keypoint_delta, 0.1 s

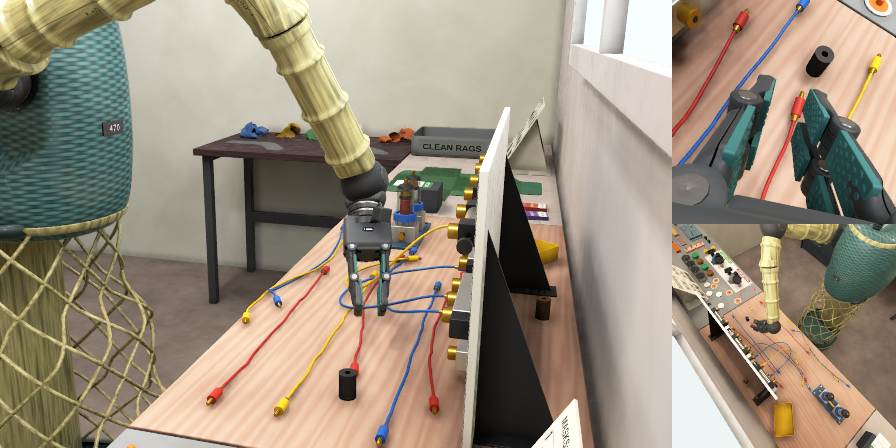R 58 424 1046, 3 71 -71, -100 0 -4, 26. Camera 527, 0 27 96, 100 0 0

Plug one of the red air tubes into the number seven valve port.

R500506487476501495476501508
